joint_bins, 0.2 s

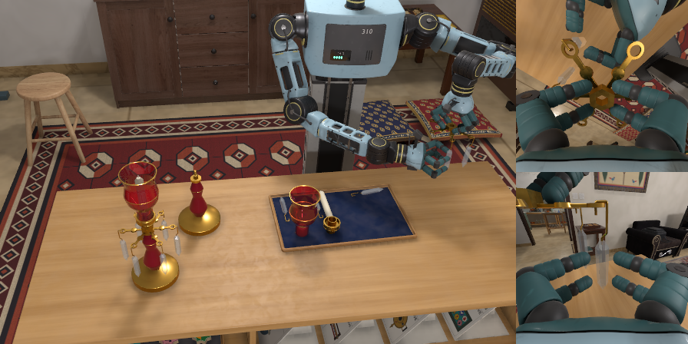R joints 28 -9 -52 66 109 -25 -2, 468 275 187, 24 97 2, 97 -24 1, 25, tips 19 -21 109, 19 21 109, -19 21 109, -19 -21 109. L joints 56 67 -45 123 -94 107 -83, 397 278 248, 1 0 -100, -69 -73 -1, 22, tips 19 19 109, 19 -19 109, -19 -19 109, -19 19 109. Torso joints 679. Base. Camera 1699 -316 1118, -78 0 -62, 0 100 1

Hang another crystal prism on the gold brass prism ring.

139 157 106 157 109 142 173 57 128 128 128 128 128 128 128 128 128 128 128 128 128 128 128 128 128 128 128 15 128 128 128 128 128 128 128 128 128 128 128 128 128 128 128 128
